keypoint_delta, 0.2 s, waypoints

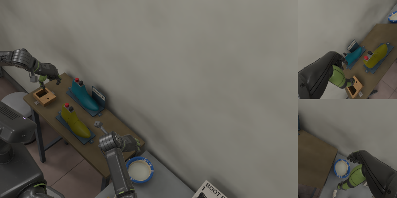R 105 1230 687, -1 100 0, 77 1 64, 86, tips 15 -4 124, 21 97 126, 3 97 126, -12 98 122, -28 98 106. L -256 1204 990, 0 100 1, -88 1 -48, 33, tips 15 -14 124, 15 -79 125, 6 -43 74, -10 -40 66, -21 -40 59. Camera 1419, 14 77 62, 98 -17 0

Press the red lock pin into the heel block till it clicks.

R501500500497501496502501503t500500500i500500500m500500500r500500500l500500500 L499500501494501498502501503t501500500i500501500m500500500r500500499l500501500
